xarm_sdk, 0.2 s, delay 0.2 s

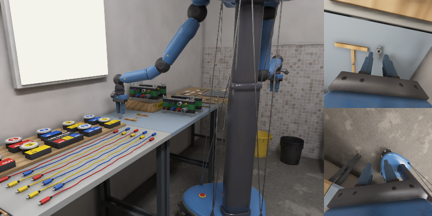R 286 -460 161, 0 0 -100, -98 -17 0, 34. L 293 681 49, 1 -1 -100, 65 76 0, 30. Base. Camera -1318 645 456, 96 -15 -23, -16 -99 -1
right.set_servo_cartesian([286.0, -459.9, 161.3, -179.9, -0.1, -79.9])
right.set_gripper_position(312)
left.set_servo_cartesian([292.8, 681.2, 49.1, -179.8, 0.6, 139.5])
left.set_gripper_position(270)
base.move(0.0, 0.0, 0.0)

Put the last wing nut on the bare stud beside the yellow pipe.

right.set_servo_cartesian([285.8, -460.6, 161.0, -179.9, -0.1, -79.9])
left.set_servo_cartesian([292.3, 687.3, 46.5, -180.1, 0.1, 143.2])
base.move(-0.1, 0.0, 0.0)
